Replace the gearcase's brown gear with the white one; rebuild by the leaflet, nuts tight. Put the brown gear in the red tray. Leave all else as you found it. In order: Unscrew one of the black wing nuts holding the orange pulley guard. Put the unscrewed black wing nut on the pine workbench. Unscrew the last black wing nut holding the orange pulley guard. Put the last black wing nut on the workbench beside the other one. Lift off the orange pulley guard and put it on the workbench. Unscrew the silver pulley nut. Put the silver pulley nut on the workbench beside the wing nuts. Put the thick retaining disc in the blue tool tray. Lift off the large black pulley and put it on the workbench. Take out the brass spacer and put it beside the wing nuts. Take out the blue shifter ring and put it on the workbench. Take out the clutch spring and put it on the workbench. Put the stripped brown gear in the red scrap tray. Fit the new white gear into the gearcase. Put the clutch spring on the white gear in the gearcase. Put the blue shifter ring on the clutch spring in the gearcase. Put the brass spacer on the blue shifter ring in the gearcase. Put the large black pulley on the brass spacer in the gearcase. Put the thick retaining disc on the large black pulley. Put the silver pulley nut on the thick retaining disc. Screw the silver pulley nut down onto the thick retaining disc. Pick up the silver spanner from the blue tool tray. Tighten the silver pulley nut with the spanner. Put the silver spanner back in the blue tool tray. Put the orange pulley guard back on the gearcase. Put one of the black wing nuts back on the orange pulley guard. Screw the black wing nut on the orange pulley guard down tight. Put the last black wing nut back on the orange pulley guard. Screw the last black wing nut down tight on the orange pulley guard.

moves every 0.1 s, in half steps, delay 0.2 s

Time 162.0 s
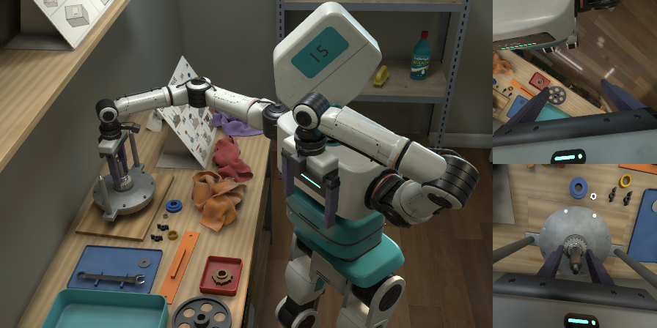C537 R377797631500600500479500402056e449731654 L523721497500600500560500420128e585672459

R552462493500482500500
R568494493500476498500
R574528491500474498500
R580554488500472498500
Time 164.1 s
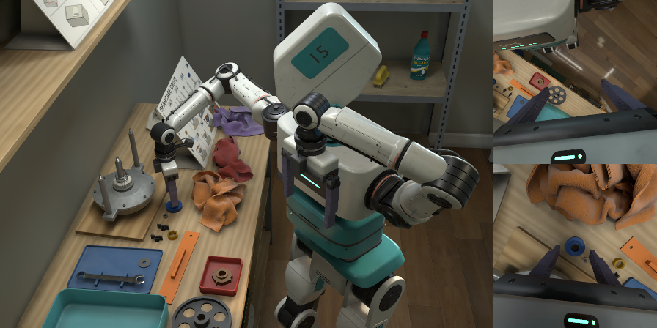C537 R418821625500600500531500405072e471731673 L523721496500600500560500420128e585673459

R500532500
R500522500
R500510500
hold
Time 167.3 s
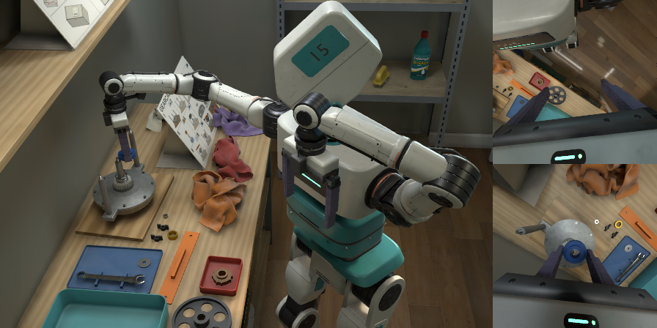C537 R381774630501600499531499405057e448727653 L523722496500600500560500420128e585672459

hold
hold
hold
R500500500
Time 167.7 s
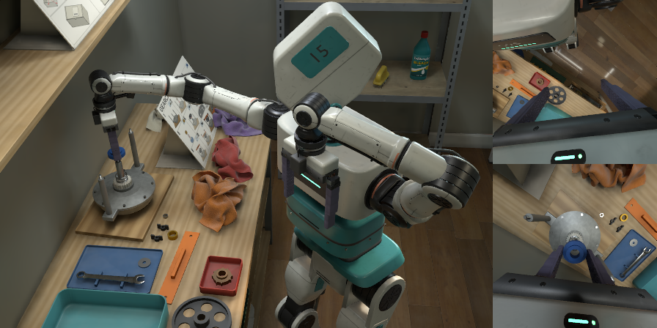C537 R377774631500600500531500405057e446727650 L523721497500600500560500420128e585672459

hold
hold
R500520500
R498538498
R498540500
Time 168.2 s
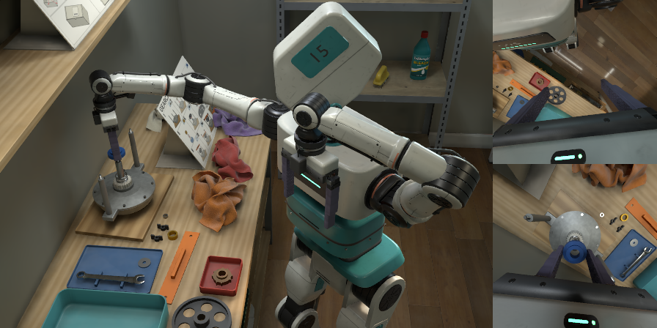C537 R377776631500600500531500405057e447727651 L523722496500600500560500420128e585672459

R500532500
R502534500
R500540500
R500548502
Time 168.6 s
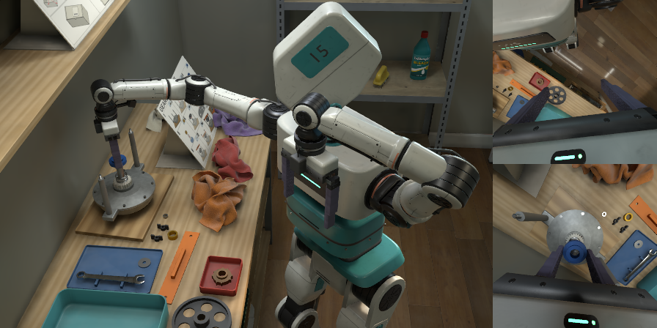C537 R377784630500600500531500405057e447729652 L523721496500600500560500420128e585672459

R500550500
R500538500
R500524500
R500512500
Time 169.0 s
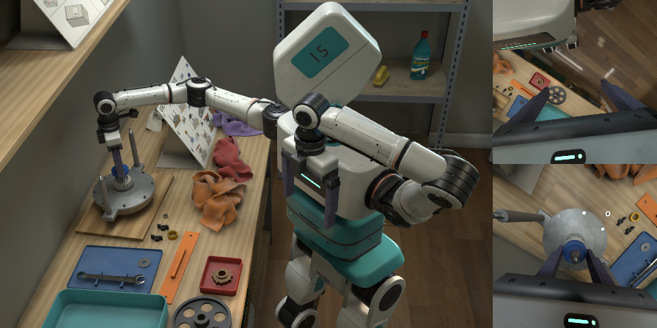C537 R377794631500600500531500405057e448731653 L523722497500600500560500420128e585672459

hold
hold
hold
R500502500500500500515
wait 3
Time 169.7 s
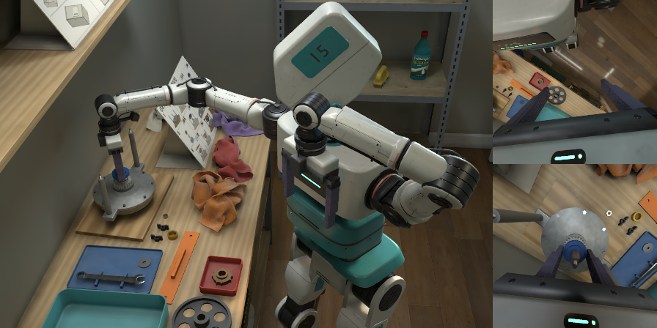C537 R377795630500600500531500405057e448732653 L523722496500600500560500420128e585672459

hold
hold
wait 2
R500486500
R500462500
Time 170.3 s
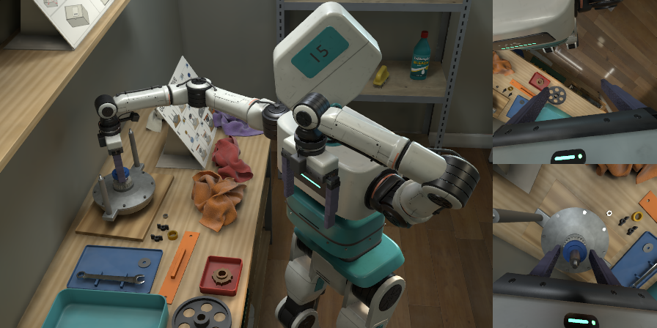C537 R377795630500600500531500405072e448732653 L523722497500600500560500420128e585672459

R500436500
R500414500
R508414492500504500476
R524430478500508500500
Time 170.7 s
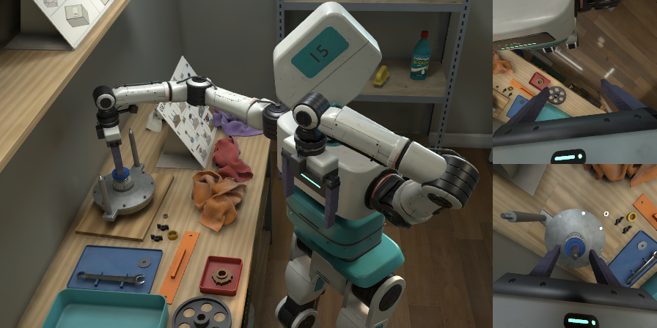C537 R377782631500600500531500405072e448729652 L523721497500600500560500420128e585672459

R537460465500512500500
R547496455500516498500
R555530449500518498500
R557558445498520498500
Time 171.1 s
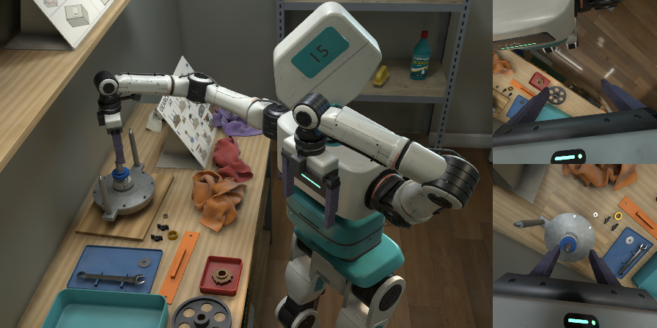C537 R384773624499600500522501402050e449728654 L523721496500600500560500420128e585672459

R559572445498520498500
R559576445498520498500
R559578445498520498500
R559578447498520498500
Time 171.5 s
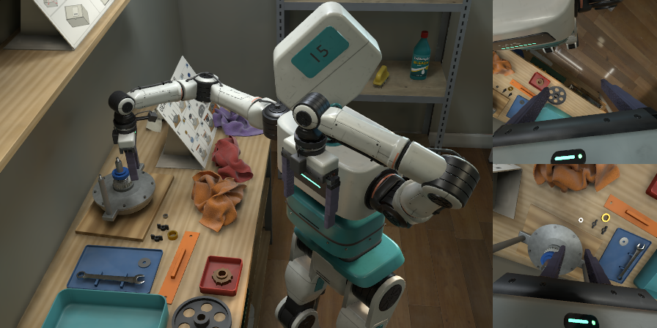C537 R397787612499600501507501400048e454731660 L523721497500600500560500420128e585672459

R559576445498520498500
R559576445498518498500
R557574447498518500500
R557572449500520500500e486506486
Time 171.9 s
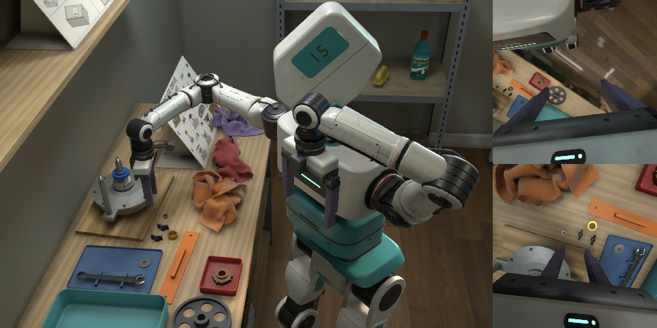C537 R409804599500600500492500400048e454733660 L523721497500600500560500420128e585672459

R549562455498516498500e484506484
R535546465498512498500e488506486
R522528480500508500500
hold
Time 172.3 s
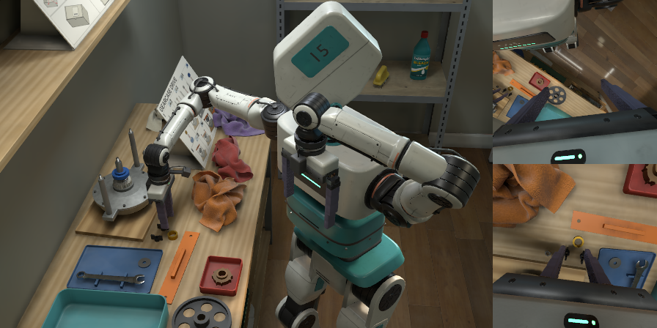C537 R420818590500600500480500402048e451734656 L523722496500600500560500420128e585672459

hold
hold
hold
hold
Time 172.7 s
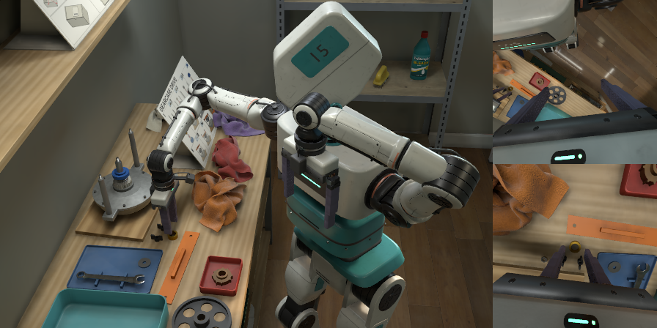C537 R421819589500600500478500402048e451735656 L523722497500600500560500420128e585672459

R500514500
R500530500
R500538500
R500538500498500500500
R500532500
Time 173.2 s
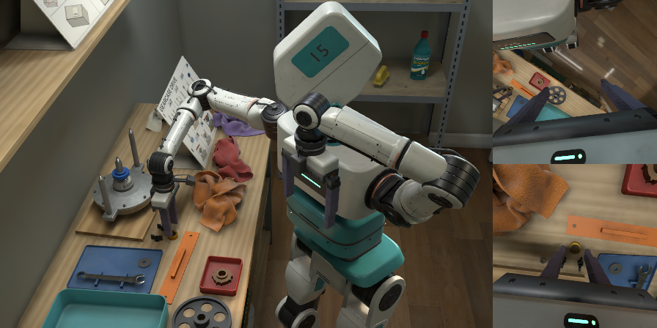C537 R421823589500600500478500402048e450736655 L523722497500600500560500420128e585672459

R500522500
R500512500
hold
hold
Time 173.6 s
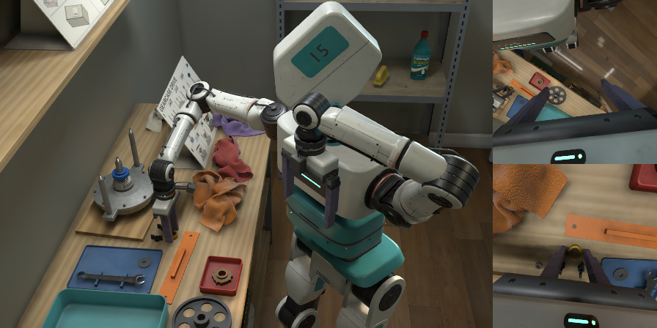C537 R421829589500600500478500402048e449737654 L523721497500600500560500420128e585672459

R500498500500500500480
hold
hold
hold
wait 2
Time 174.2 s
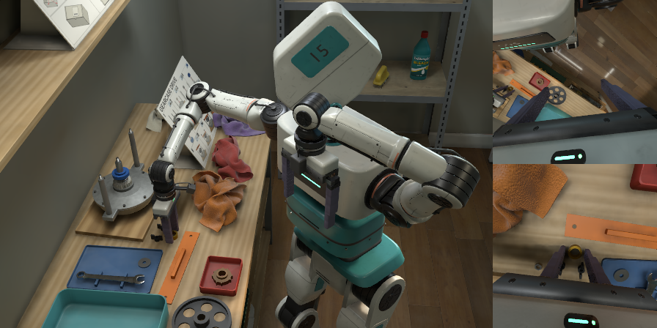C537 R421829589500600500478500402041e449737654 L523722496500600500560500420128e585672459

hold
hold
R500478500
R500454500
R494440506
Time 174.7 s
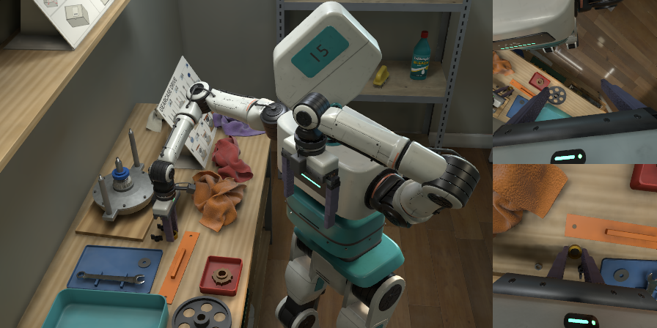C537 R421828589500600500478500402033e450737655 L523722496500600500560500420128e585672459

R484434516
R465432531
R449432547
R443430555
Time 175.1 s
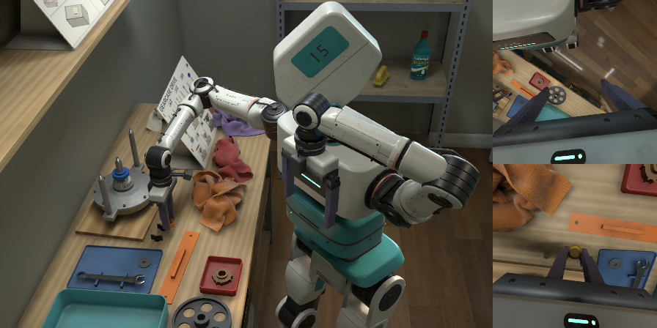C537 R417813593500600499479499402033e453734658 L523722496500600500560500420128e585672459

R441428555
R441430555
R439430555
R439430555
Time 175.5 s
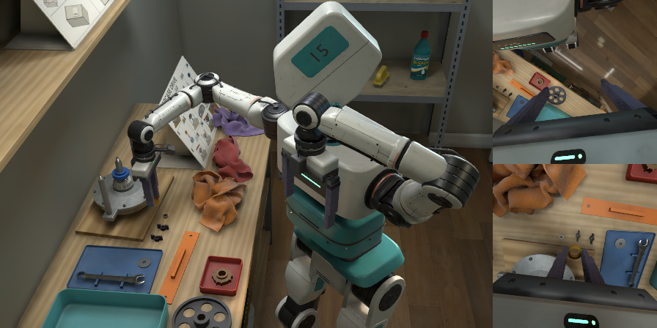C537 R404798605500600499479499402033e455731661 L523722497500600500560500420128e585672459

R441430555
R443430555
R443434553
R439452553e477484472 Le500502500
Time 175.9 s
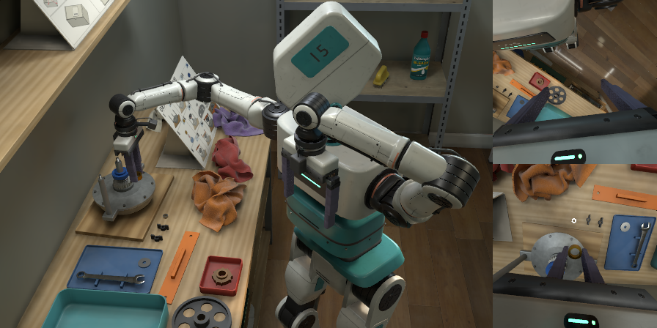C537 R391782617501600499479499402033e452730658 L523722497500600500560500420128e585672459

R441470553
R451482547
R465492533
R480498516
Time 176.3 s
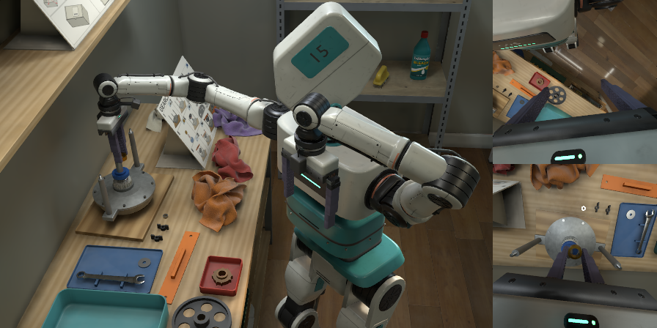C537 R379774628501600499478499402033e447727652 L523721496500600500560500420128e585672459

R492500506
hold
hold
hold
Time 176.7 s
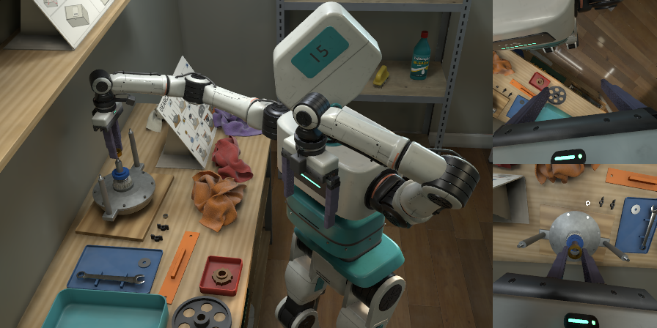C537 R377774631500600500479500402033e446727650 L523721497500600500560500420128e585672459

R498516500
R498532500
R500536500
R500530500
R500528500
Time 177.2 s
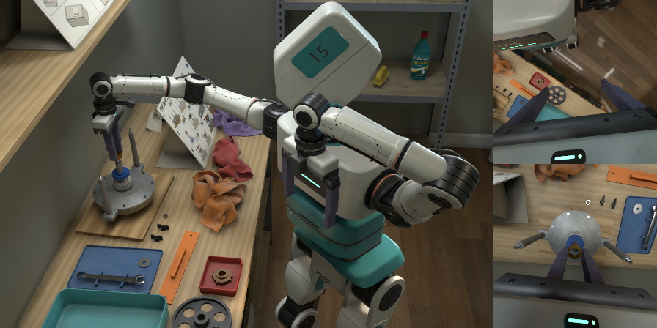C537 R377778631500600500478500402033e447728651 L523722497500600500560500420128e585672459

R500528500
R500532500
R500536500
R500530500
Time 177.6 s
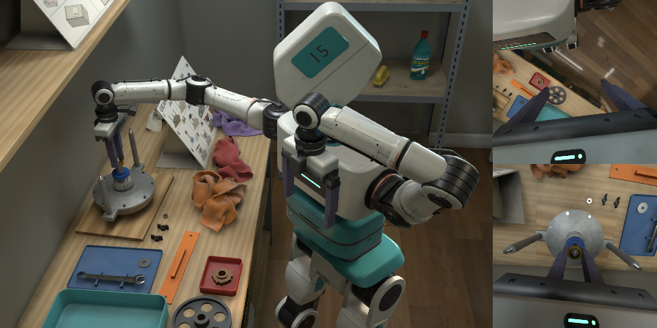C537 R377785631500600500478500402033e448730652 L523722496500600500560500420128e585672459

R500520500
R500508500
hold
hold
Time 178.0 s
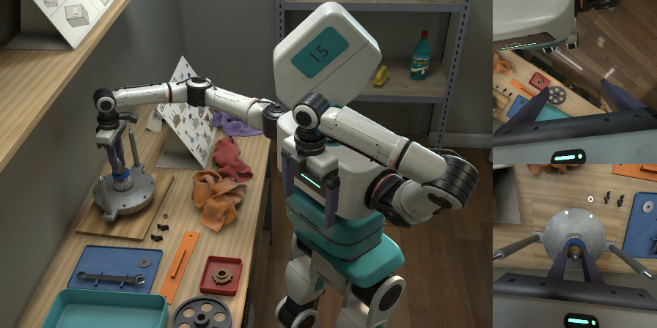C537 R376790631500600500478500402033e448731653 L523721497500600500560500420128e585672459

R500502500500500500515
hold
hold
hold
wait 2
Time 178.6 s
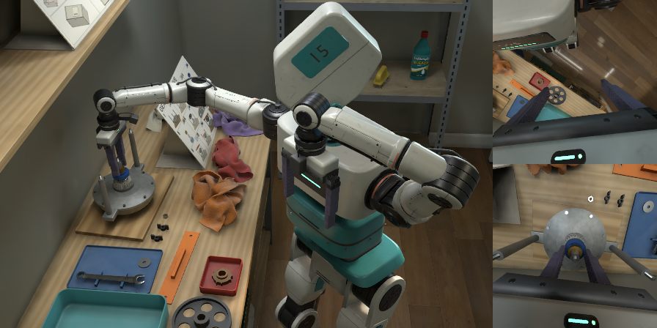C537 R377791631500600500478500402048e448731653 L523722496500600500560500420128e585672459

R500496500
R500476500
R500452500500500500510
R502430496
R506422488
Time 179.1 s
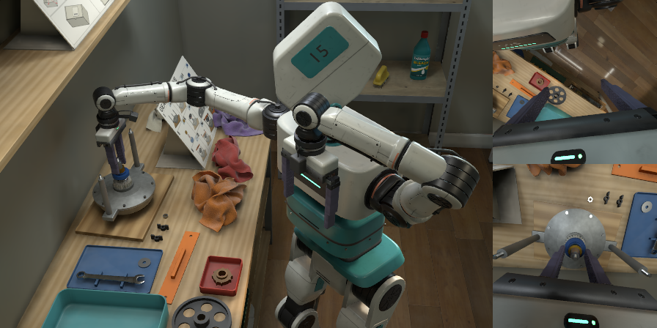C537 R377785631500600499478499402048e448730652 L523721497500600500560500420128e585672459

R517438468
R529466449
R539496431e506494506
R546522421
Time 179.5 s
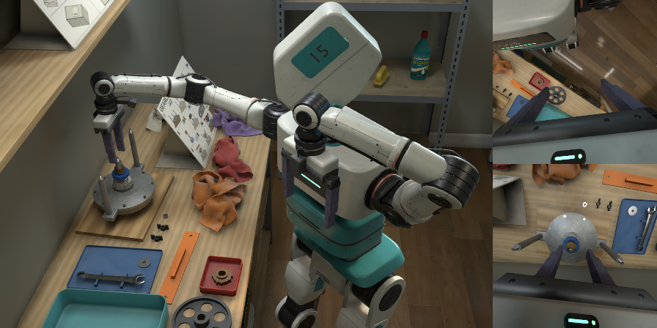C537 R380772624500600500478499402058e447728651 L523722496500600500560500420128e585672459

R550532413
R552536411
R552536409
R552536409
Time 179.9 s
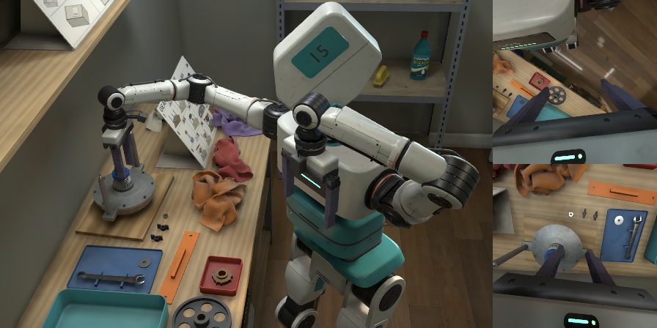C537 R391778606499600500478500402058e447728652 L523721497500600500560500420128e585672459

R552536409
R552536409
R552536411
R550534411e475504458
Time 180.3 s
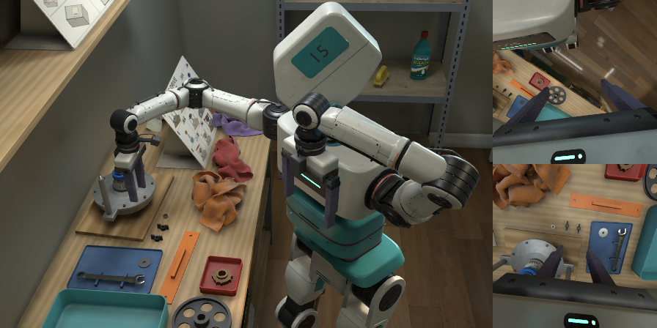C537 R402786586500600500478500402058e444730647 L523721497500600500560500420128e585672459

R550534411e473502453
R552536411
R552534411
R550534411
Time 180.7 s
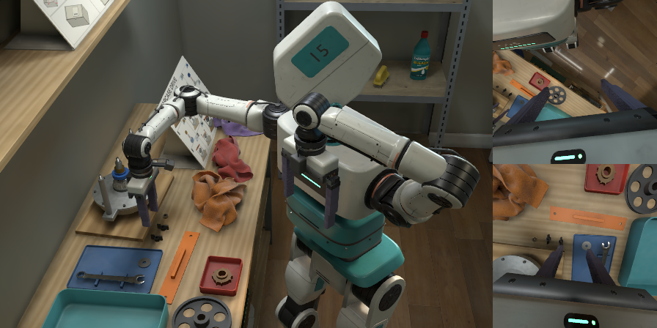C537 R414794566500600500478500402058e439732637 L523722496500600500560500420128e585672459

R550534411
R552534411e483514426
R550534411500498500500e486512422
R550536413e490514416 Le500504500
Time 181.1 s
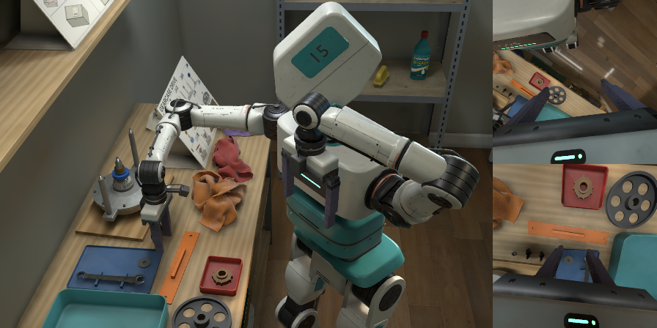C537 R425801546500600500478500402058e434735621 L523721497500600500560500420128e585672459

R550536411e494516418
R550532411
R550530411
R552534411
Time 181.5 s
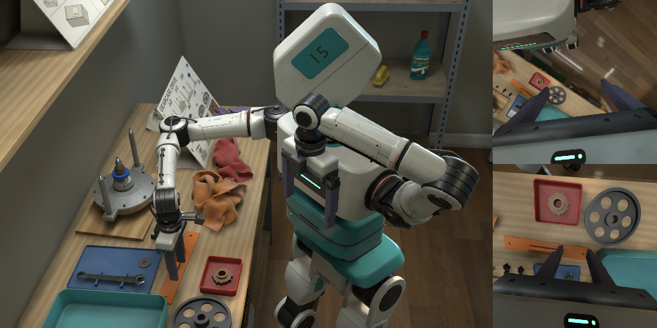C537 R436809526500600501479501402058e433739601 L523722496500600500560500420128e585673459

R550536413
R546532417
R537524435
R525516458e517504460
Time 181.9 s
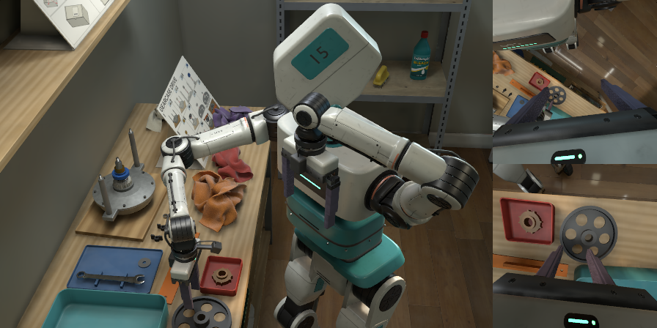C537 R447817507500600501479501402058e437744581 L523721496500600500560500420128e585673459

R512508478
hold
hold
hold
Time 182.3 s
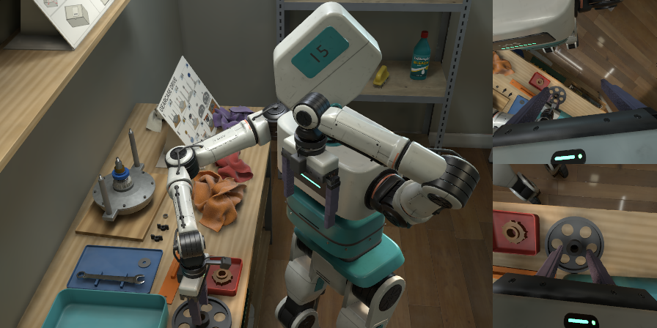C537 R451819501500600501479500402058e440744575 L523722497500600500560500420128e585672459

hold
R500520502
R500540502
R500542502
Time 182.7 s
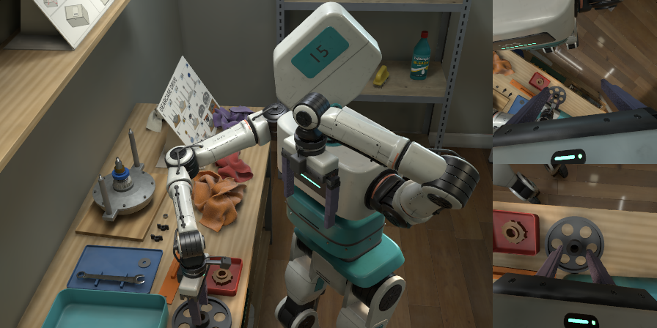C537 R451820501500600500479500402058e440745575 L523721497500600500560500420128e585672459

R500530500
R502516500
hold
R500500500
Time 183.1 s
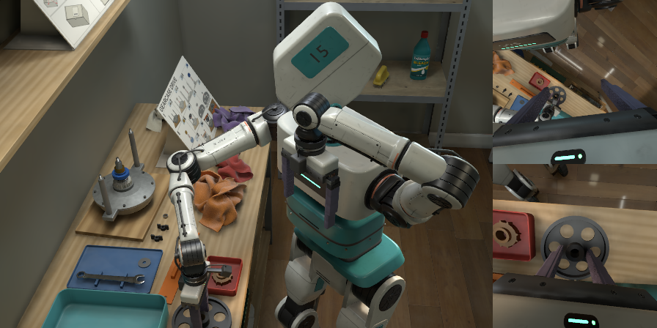C537 R451827502500600500479500402058e441749575 L523721496500600500560500420128e585672459

R498500500498500500477
hold
R500500500
hold
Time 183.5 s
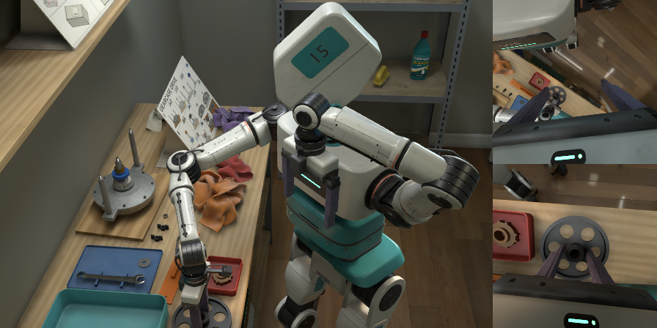C537 R451827502500600499479499402058e440749576 L523721497500600500560500420128e585672459

hold
hold
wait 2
R500478500
R500454500
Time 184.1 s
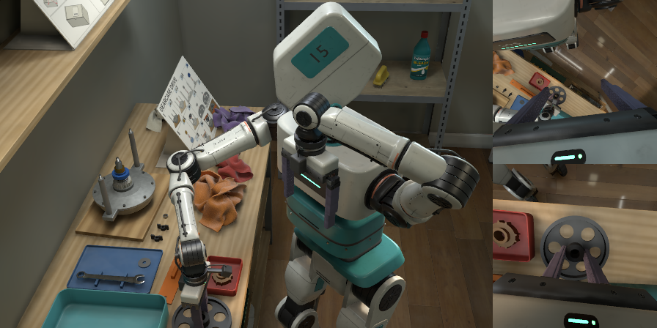C537 R451827502500600499479499402043e440749576 L523721496500600500560500420128e585672459

R500436500
R500432502e492462502
R498430506
R496434518
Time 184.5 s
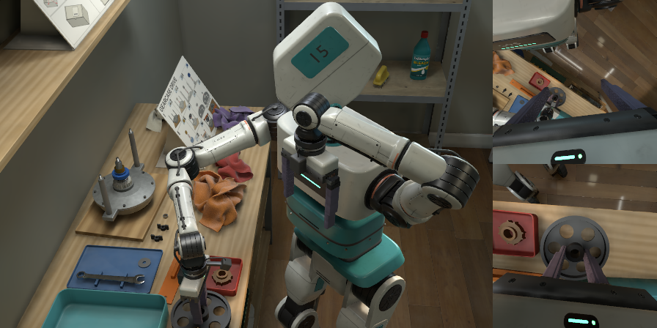C537 R451817502500600499479499402043e439743577 L523721496500600500560500420128e585672459

R493448544
R487460570
R484468588
R480472598e482480590
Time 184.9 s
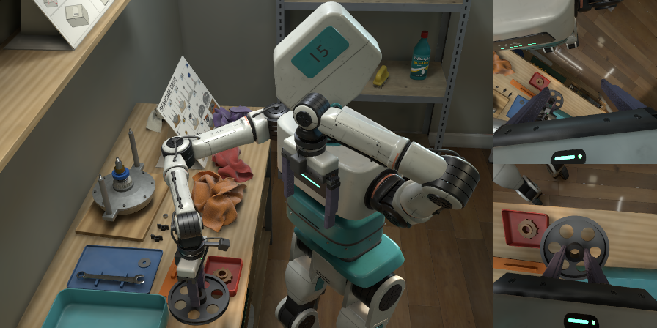C537 R450804509499600499479499402043e435738586 L523722496500600500560500420128e585672459

R476474600
R474474601
R470472599
R468474599
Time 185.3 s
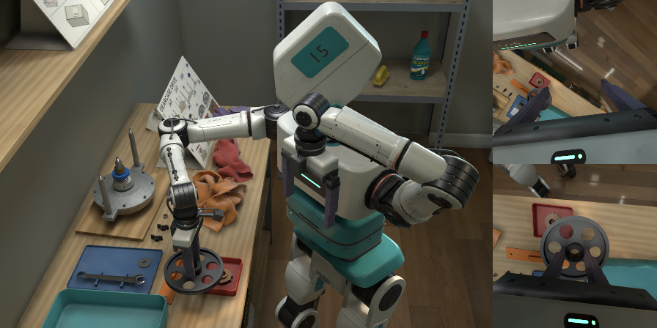C537 R445798530500600499479498402043e432734608 L523722496500600500560500420128e585672459

R464474597
R462474595
R458472595
R456472593
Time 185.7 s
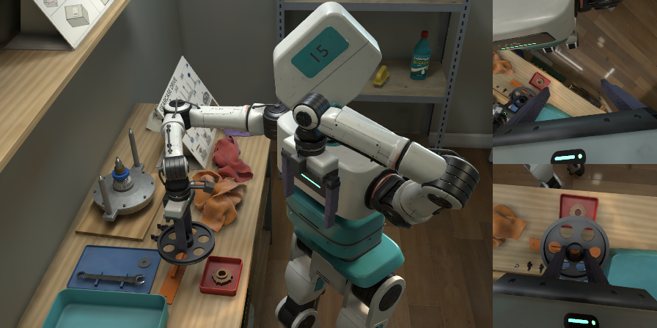C537 R437792551500600499479499402043e436732630 L523722497500600500560500420128e585672459

R454472591
R450474591
R448474589
R446472587
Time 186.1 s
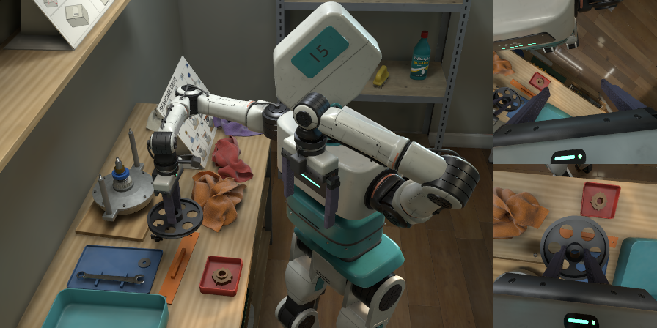C537 R427786572500600499479499402043e444731647 L523722497500600500560500420128e585672459

R442472585
R440472583
R438474581
R434474579
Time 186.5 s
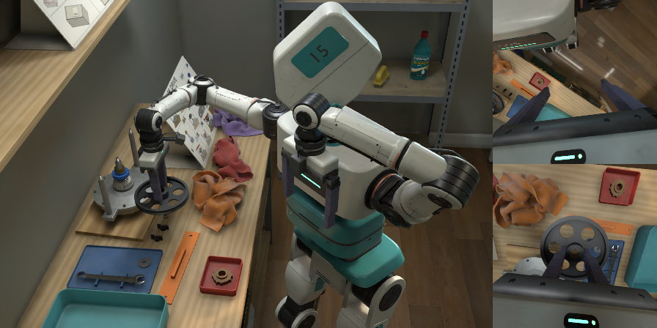C537 R415780591500600499479499402043e451730657 L523721497500600500560500420128e585672459

R431474577
R429474573
R427480573
R425486571e488490482
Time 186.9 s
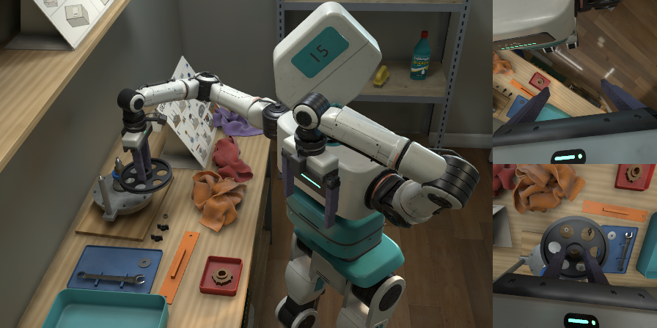C537 R400775609501600499479499402043e453730658 L523721497500600500560500420128e585672459

R423490568e484488476
R427494561
R441496547
R459496531
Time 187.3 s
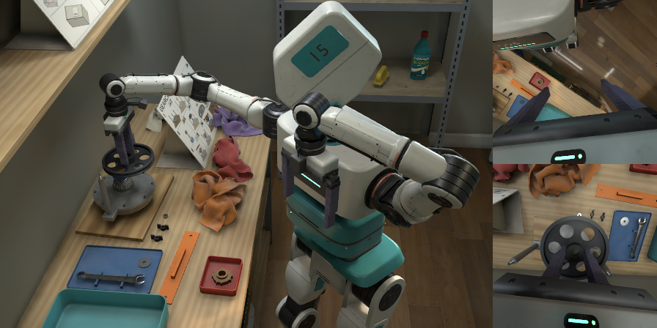C537 R384772625501600498479499402043e448728653 L523722497500600500560500420128e585672459

R478496514
R492498502
hold
hold
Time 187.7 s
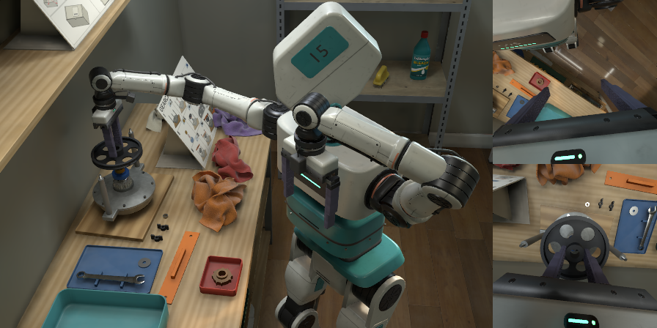C537 R377772631500600499479499402043e446727650 L523721497500600500560500420128e585672459

hold
R498518500
R498534500502500500500
R500536500
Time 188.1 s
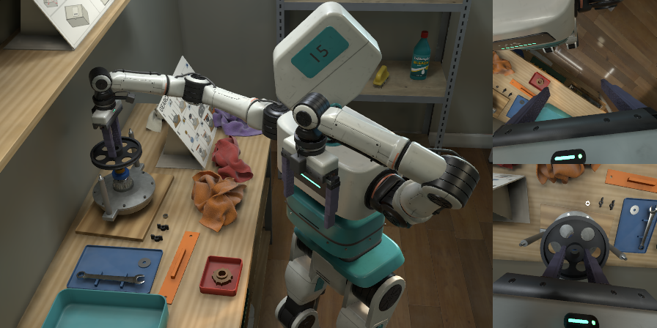C537 R377772630500600499479499402043e446727650 L523721497500600500560500420128e585672459

R500530500
R500528500
R500528500
R500524500
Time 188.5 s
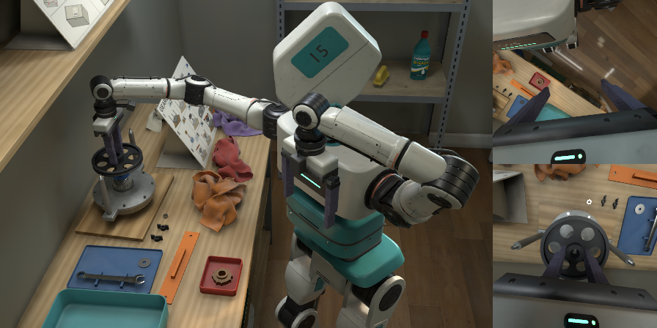C537 R377780631500600500479500402043e447729651 L523722497500600500560500420128e585672459

R502518500
R500510500
R500502500
hold
